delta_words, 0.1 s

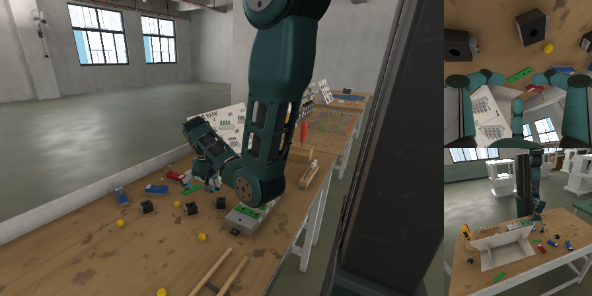R -84 430 699, -30 87 40, -86 -43 28, 50, tips 0 -33 138, 29 17 138, -29 17 138. Base. Camera 493, 0 38 93, 100 -1 0

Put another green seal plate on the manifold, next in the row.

R left 16 down 7 away 23 tipnear 5 ccw 18 tipright 13 open 1t500500500i500500500m500500500
